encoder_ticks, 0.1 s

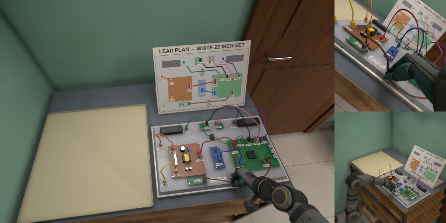R joints 15 1 16 122 32 22 -22, 480 71 884, -2 24 -97, 100 5 0, 0, tips 13 35 105, 14 44 106, 5 38 53. Torso joints 425. Base. Camera 305 331 1601, 58 -7 -81, -12 -99 0
2214,2064,2232,3437,2410,2302,1794,0,13,35,105,14,44,106,5,38,53,425,0,0,2048

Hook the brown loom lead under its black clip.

2211,2094,2231,3416,2402,2291,1796,0,14,50,100,17,28,99,5,38,53,425,0,0,2048
